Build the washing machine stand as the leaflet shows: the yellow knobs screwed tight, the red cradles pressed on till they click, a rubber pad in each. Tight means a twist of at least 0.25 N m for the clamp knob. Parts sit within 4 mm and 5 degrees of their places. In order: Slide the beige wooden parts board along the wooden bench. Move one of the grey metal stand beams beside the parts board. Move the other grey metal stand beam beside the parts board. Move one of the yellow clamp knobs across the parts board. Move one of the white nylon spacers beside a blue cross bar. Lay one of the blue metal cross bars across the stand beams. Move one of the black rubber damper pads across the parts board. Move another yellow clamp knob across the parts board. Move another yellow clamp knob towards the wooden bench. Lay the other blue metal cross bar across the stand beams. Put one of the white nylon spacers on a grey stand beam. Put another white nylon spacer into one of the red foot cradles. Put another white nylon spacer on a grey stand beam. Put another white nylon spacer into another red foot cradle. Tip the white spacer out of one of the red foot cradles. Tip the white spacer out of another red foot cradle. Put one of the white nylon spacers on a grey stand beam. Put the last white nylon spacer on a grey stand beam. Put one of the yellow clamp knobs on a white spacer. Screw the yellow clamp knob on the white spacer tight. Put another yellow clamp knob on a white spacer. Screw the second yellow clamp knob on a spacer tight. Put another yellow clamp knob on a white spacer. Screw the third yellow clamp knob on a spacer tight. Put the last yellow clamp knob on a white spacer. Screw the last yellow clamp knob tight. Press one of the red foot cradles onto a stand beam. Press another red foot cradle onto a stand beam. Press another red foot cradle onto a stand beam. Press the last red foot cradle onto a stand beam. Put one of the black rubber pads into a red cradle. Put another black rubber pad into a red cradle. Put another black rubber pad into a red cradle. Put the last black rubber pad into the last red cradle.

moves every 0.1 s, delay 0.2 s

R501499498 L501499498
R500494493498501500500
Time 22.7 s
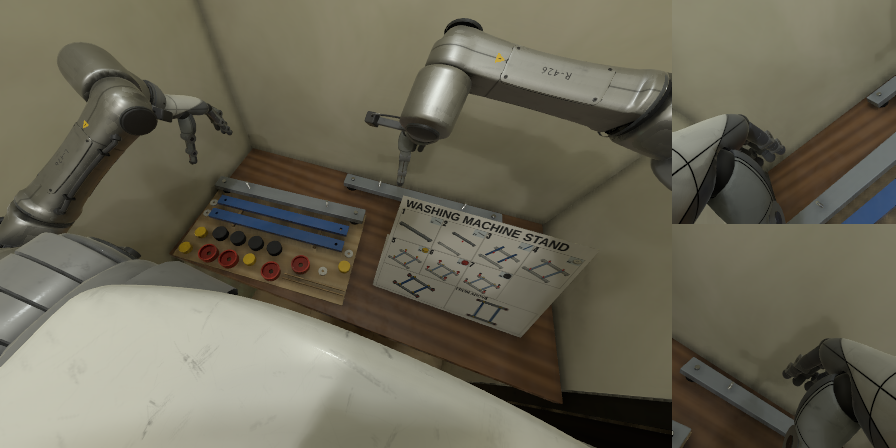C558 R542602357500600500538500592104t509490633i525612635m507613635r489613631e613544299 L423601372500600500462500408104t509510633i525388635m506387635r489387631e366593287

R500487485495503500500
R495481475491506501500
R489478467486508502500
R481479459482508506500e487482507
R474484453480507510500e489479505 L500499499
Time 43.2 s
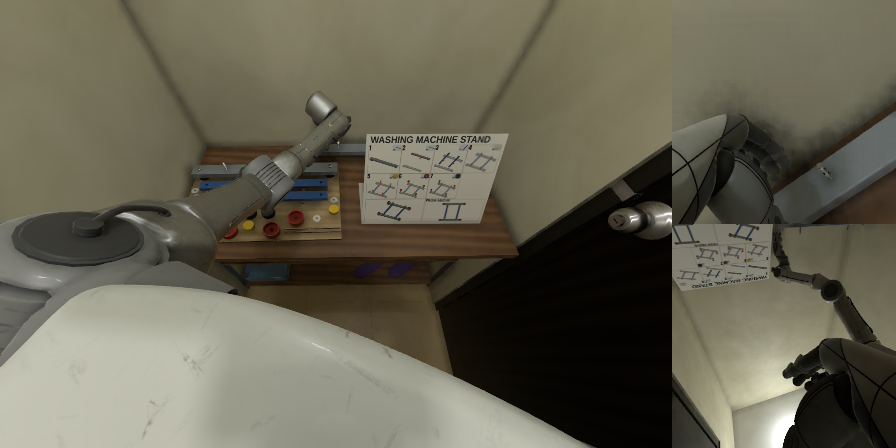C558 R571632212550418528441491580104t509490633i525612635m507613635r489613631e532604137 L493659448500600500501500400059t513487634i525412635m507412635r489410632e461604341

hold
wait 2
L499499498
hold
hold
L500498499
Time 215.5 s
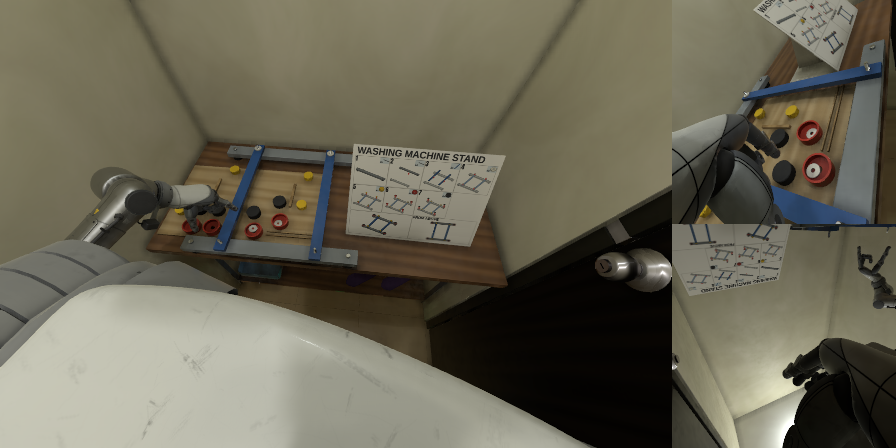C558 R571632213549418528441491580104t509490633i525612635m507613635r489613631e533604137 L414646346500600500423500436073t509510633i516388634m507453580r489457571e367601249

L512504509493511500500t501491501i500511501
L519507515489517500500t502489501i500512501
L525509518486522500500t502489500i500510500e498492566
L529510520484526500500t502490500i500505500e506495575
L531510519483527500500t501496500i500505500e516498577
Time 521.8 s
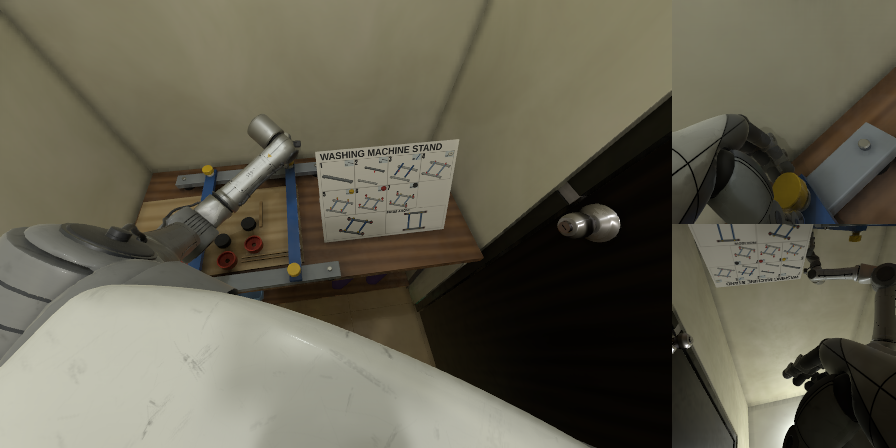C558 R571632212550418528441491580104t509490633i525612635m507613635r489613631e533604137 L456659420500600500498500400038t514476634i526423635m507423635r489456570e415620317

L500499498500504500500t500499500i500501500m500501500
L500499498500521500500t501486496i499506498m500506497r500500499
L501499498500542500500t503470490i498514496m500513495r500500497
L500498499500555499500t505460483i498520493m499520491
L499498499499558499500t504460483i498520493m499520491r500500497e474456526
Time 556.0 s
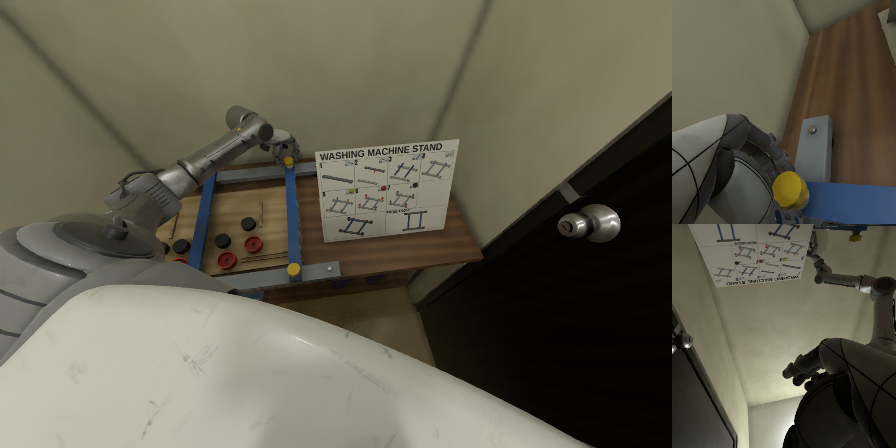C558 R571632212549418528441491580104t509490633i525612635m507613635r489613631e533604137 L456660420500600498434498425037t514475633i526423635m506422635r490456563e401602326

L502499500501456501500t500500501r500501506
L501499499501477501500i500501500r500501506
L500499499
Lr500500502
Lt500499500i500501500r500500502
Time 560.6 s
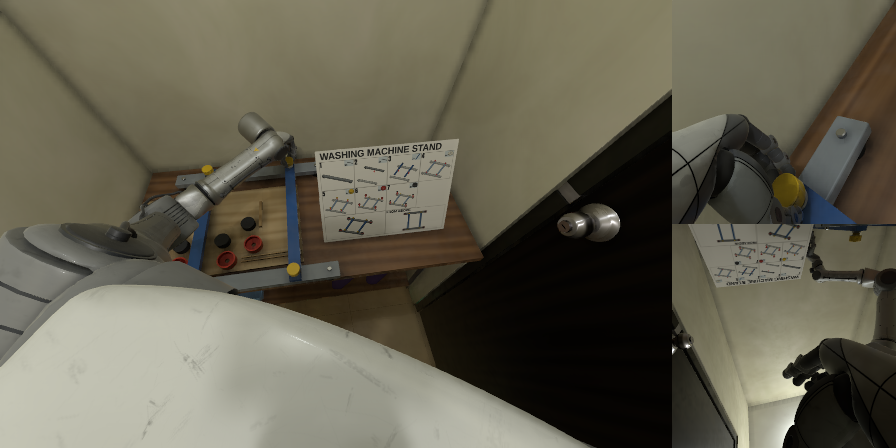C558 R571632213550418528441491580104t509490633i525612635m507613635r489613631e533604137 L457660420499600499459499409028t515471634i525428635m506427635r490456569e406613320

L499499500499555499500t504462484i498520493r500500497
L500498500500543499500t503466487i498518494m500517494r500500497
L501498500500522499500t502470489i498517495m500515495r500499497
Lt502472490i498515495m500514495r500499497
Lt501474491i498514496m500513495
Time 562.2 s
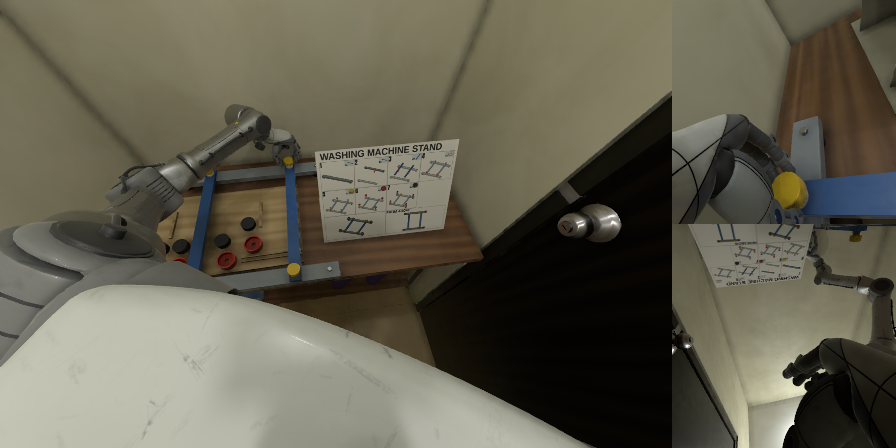C558 R571632212549418528441491580104t509490633i525612635m507613635r489613631e533604137 L456660420499600498424498435035t514475634i526424636m506424635r489456563e401602327

L502499500502454501500r500501506
L502499499501476501500m501500500r500501506
Lr500500504
L500500499500499501500r500500503
Lt500499500i500500501
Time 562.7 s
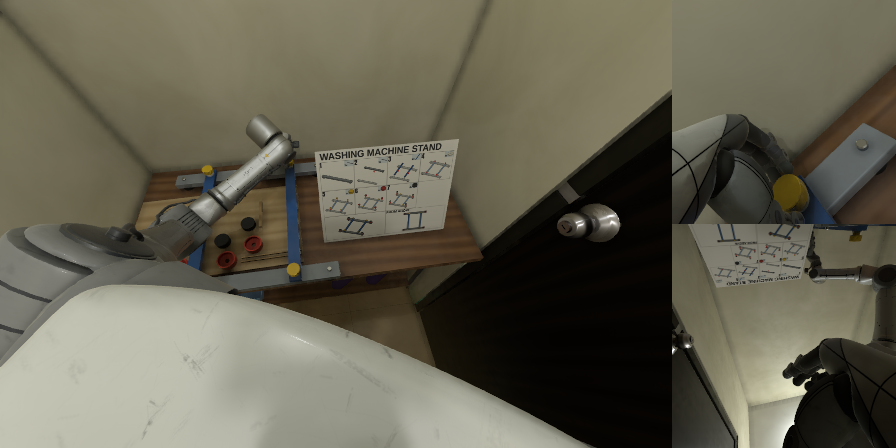C558 R571632212550418528441491580104t509490633i525612635m507613635r489613631e532604137 L456659420501600500497500400038t514477634i525422635m506422635r490457568e412619318

Lt500497500i500502500m500503500
L501499499500501501500t501495500i500504500m500505500
L500499499500502500500i500505500
L500499499500503500500t500501500m500505500
L500499499500515500500i500504500m500499500
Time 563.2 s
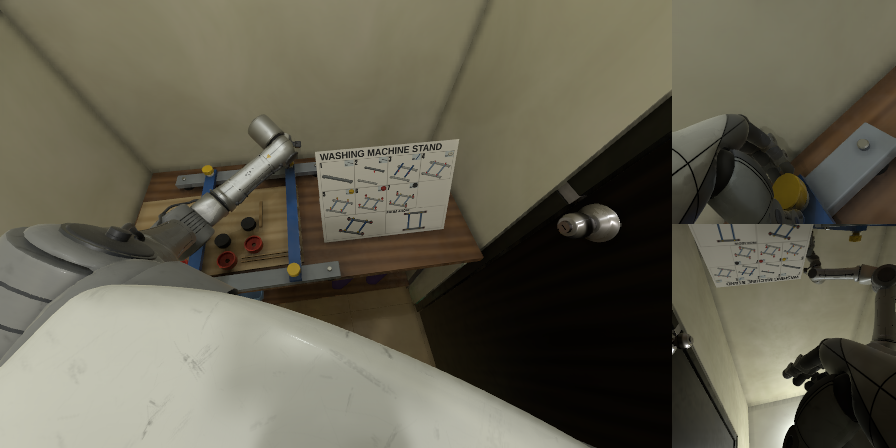C558 R571632212550418528441491580104t509490633i525612635m507613635r489613631e533604137 L457660420500600500498500400034t514475634i525424635m507425635r490457571e413619318

L501499499500536500500t501491498i500503499m500503499
L500499498500552500500t502474493i499511497m499511496r500499498
L499498498500558499500t504461485i498518494m499519492r500500497e472458522
L499499498499558499500t505459483i497521493m499520491r500500497
L500499499499556499500t504460483i497522492m500521491r500500497
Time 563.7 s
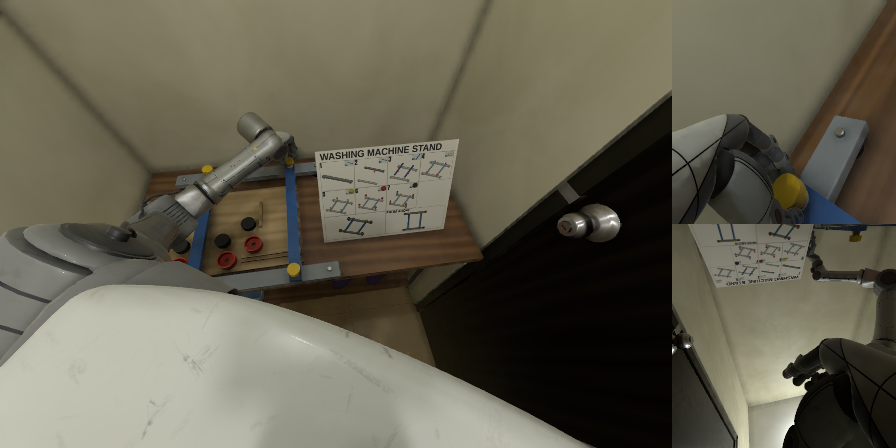C558 R571632212549418528441491580104t509490633i525612635m507613635r489613631e533604137 L457660420498600500455499411029t515473634i525427635m507427635r490457571e404610321

L501497499499546499500t504462484m500520491r500500497
L501497499499526498500t503464485i498521493m499518492r500500497
Lt503467488i498518495m499517494r500500497
Lt502471490i498516496m499515495r500499497
Lt502474491i497515495m500513495r500499497
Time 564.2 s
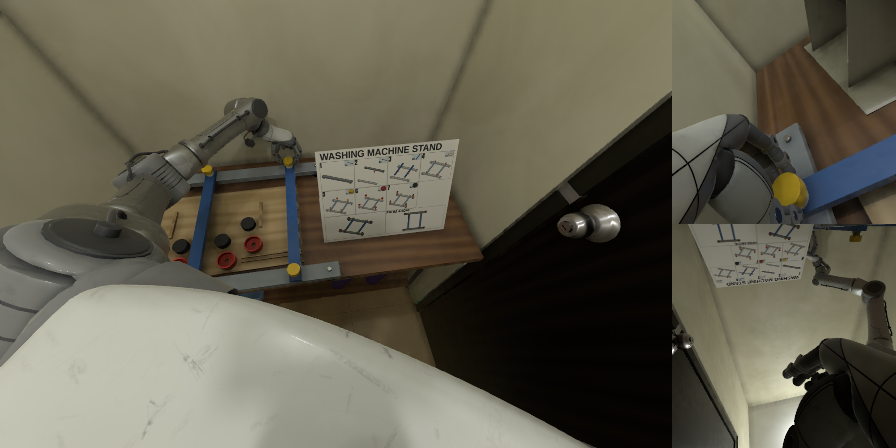C558 R571632212550418528441491580104t509490633i525612635m507613635r489613631e533604136 L456660420499600500404499473027t515471634i526427635m507428635r490457565e406596334

Lt501485496i498509498m500508497r500500499
L501498498500499500500t500498500i500501500m500501500r500501502
L501498498500498500500t500500499i501500500m500500499
L500498498500497500500t500500499i501499500m500499500
L500499499500487501500i500499499
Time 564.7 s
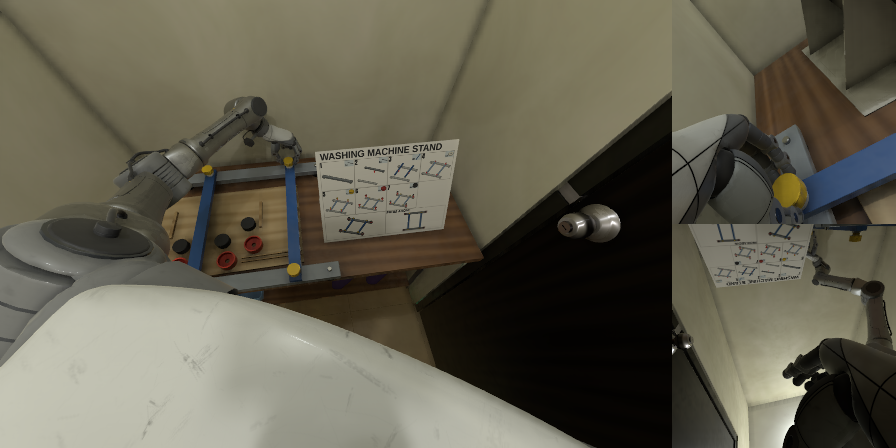C558 R571632212550418528441491580104t509490633i525612635m507613635r489613631e533604137 L456660420500600500404500473030t515473634i526427636m507427636r490456564e406596335

L500499499500468501500t500499500i500499500m500499500
L501499498501452501500t499503500i500496499m500496499e488532467
L502498497502444500500t499504500i500496500e503546463
L502498498502441500500
L502498500502441500500i500500501r500500501
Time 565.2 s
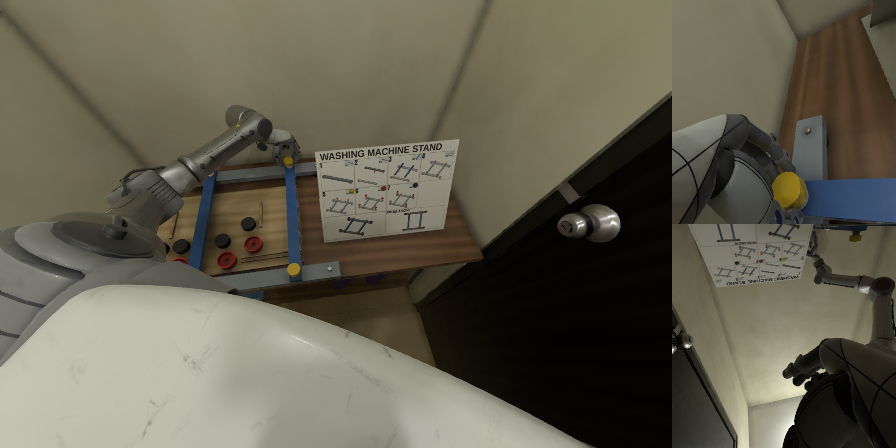C558 R571632212549418528441491580104t509490633i525612635m507613635r489613631e533604137 L456660420499600498428498430036t514475633i527423635m507423635r490457564e401601327

L502499500502450500500t500500501i499501500r500500503
L501499499502471501500t500499501m500500501r500500505
L500499499r500500505
hold
L500499499500500501500r500500502
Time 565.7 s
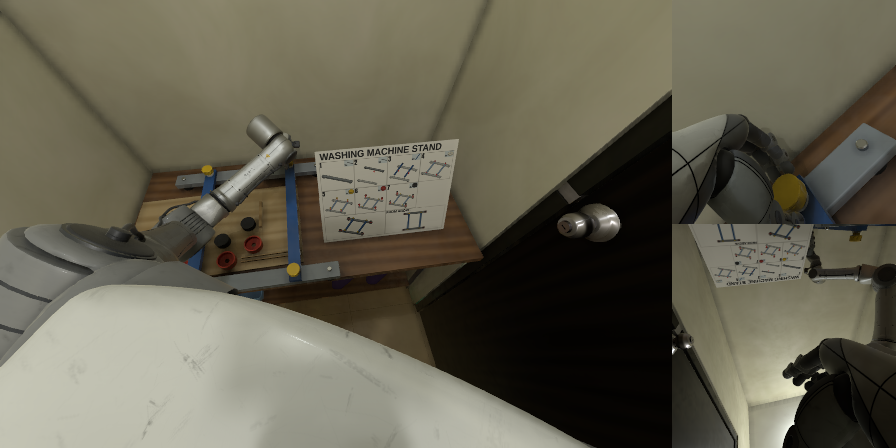C558 R571632212550418528441491580104t509490633i525612635m507613635r489613631e532604137 L456660420501600500498500400039t514477634i526422635m507422635r490457568e413619318

hold
hold
L501499499500501500500t501497500i500502500m500503500
L500499499500502500500t501494500i500504500m500505500
L500499499500502500500i500504500m500505500
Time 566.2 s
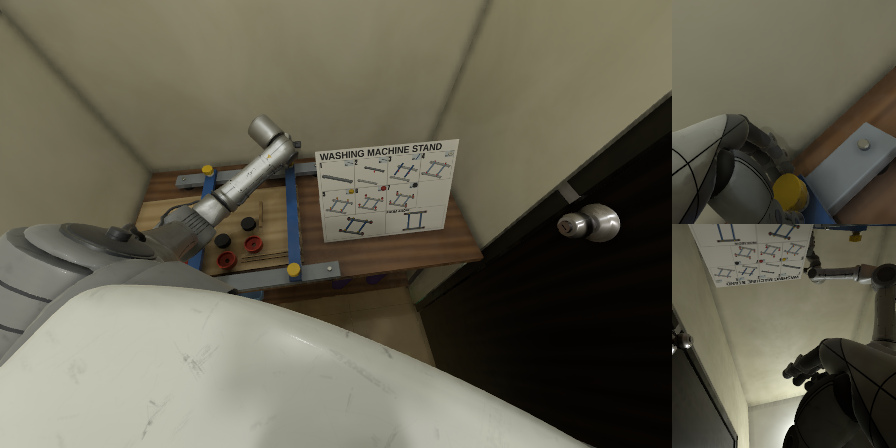C558 R571632212550418528441491580104t509490633i525612635m507613635r489613631e533604137 L456660420500600500498500400038t514477634i526423635m507422636r490457571e414620318

L500499499500506500500t500500499i500504500m500505500
L500499499500525500500t501492498m500504498
L500499499500545500500t502475493i499510498m500511496r500499497
L499499498500556499500t504461485i498516494m499517492r500500497
L499499499499559499500t505457482i497519493m499520491r500500497e479457527
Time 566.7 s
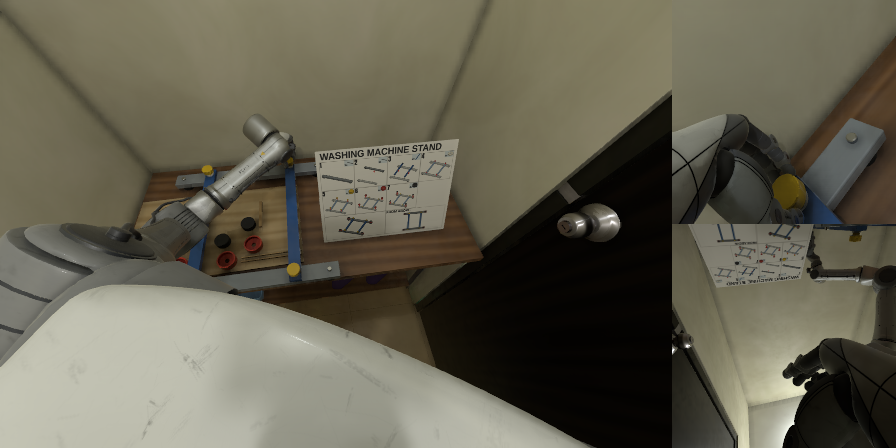C558 R571632212550418528441491580104t509490633i525612635m507613635r489613631e533604137 L456660420499600500474499404031t515473634i526427635m507427635r490457571e410617318

L499499500499558499500t505459483m499521491r500500497
L500498501499554499500t504461483r500500497
L501497501500536498500t504462484i498518494m500520492r500500497
Lt503465486i498516495m501518493r500499497
Lt503468488i498515496m501517494r500499497
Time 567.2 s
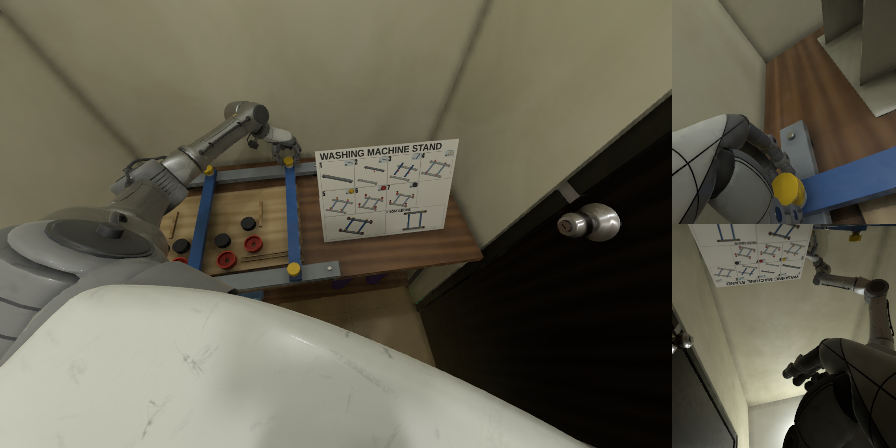C558 R571632213550418528441491580104t509490633i525612635m507613635r489613631e533604137 L456660420499600500405499468027t515471634i525428635m505427635r490456566e404598332

Lt502470489i498514496m500516494r500499497
Lt501478493i498511497m500512495
Lt500492498i499504499m500505498r500500501
L501498500500498500500t500501500i500500499m500500499
Li500499500m500499500
L501498500500494500500i500499500
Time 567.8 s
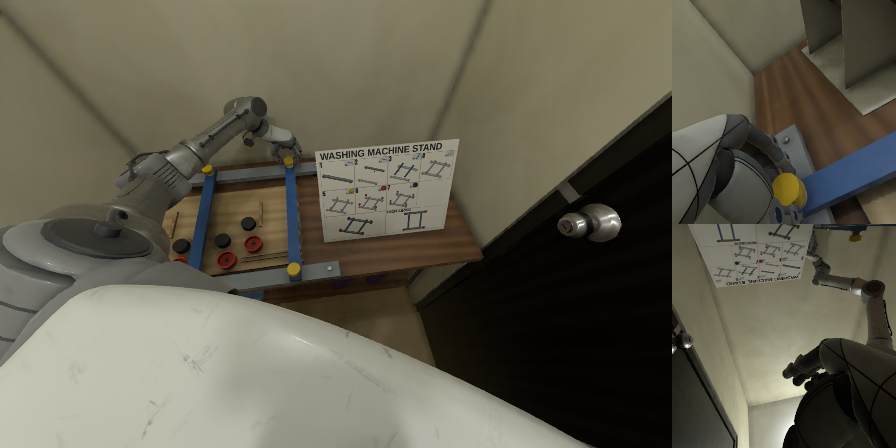C558 R571632212550418528441491580104t509490633i525612635m507613635r489613631e533604137 L456660420500600500404500473029t515472634i526427635m507426635r489455562e406596335

L500499500500476501500t500500499i500499500m500499500
L500499499500457501500t500502500i500497500m500497500
L501498497501447500500t500503500i499497500m500496500e488529468
L502498497502445499500m500498500
L502499498502443500500r500501504
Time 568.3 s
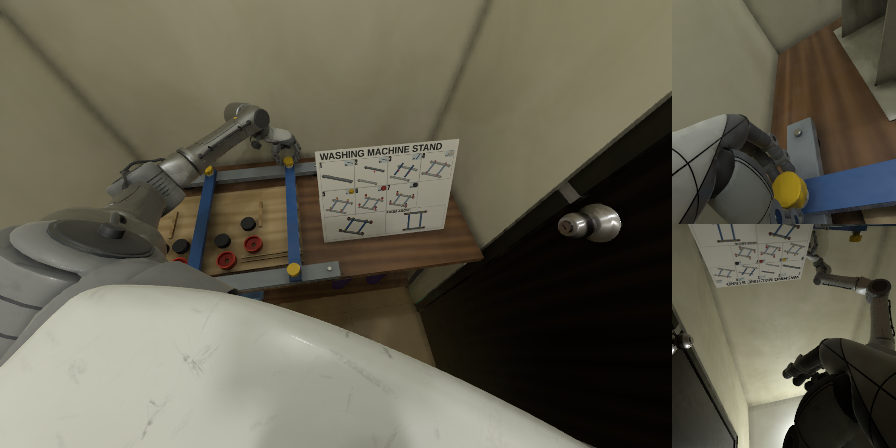C558 R571632212550418528441491580104t509490633i525612635m507613635r489613631e533604137 L456660420498600498417498444034t515474634i526424635m507424635r489455563e401599329

L502499499501443501500i500501500m500501500r500501506
L502499500502460501500r500501506
L502500499502482501500r500500504
L500500499
hold
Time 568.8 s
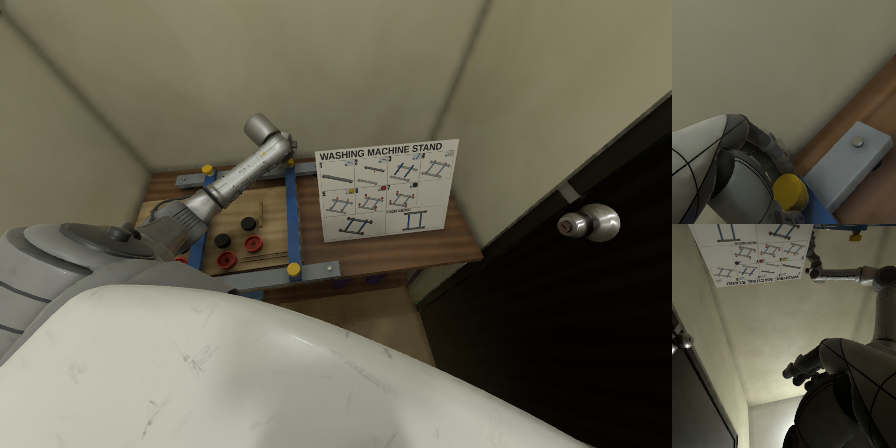C558 R571632212550418528441491580104t509490633i525612635m507613635r489613631e533604137 L456659420501600499494499400038t514476634i525423635m507422635r490456569e411617319

hold
hold
L501499499500501501500t500498500i500502500m500503500
L500499499500502500500t501496500i500504500m500505500
L500499499500502500500m500505500
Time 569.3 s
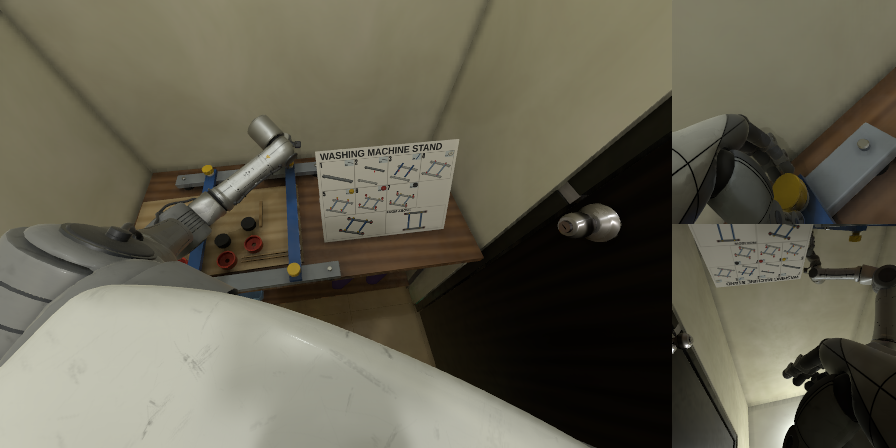C558 R571632212550418528441491580104t509490633i525612635m507613635r489613631e533604137 L457660420500600500498500400038t514476634i525423635m507422635r490456571e412618318

L500499499500506500500t500501500i500504500m500505500
L501499499499525500500i500501500m500501500
L501499499499545500500t501485496i499506498m500507497r500500499
L500499498500555500500t503468490i498514496m499514494r500500497
L499499498500556499500t505458483i498520493m499520491e480458524
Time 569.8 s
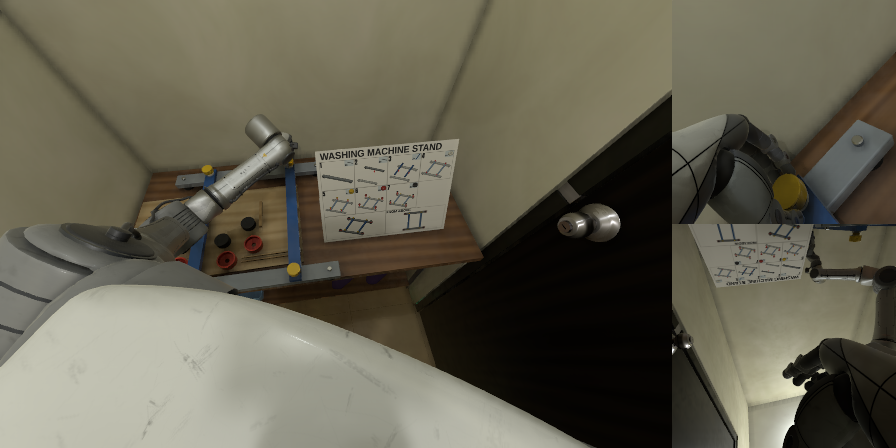C558 R571632212550418528441491580104t509490633i525612635m507613635r489613631e533604137 L456660420499600500482499402033t514476634i526427635m507427636r490456571e408615319

L500498498499556499500t504461484r500500497
L501498499499554499500t504461484i497522493m500520491r500500497
L502497499499539498500t504462484r500500497
Lt503465486i497520494m500518493r500500497
Lt503468488i498518495m500516494r500499497
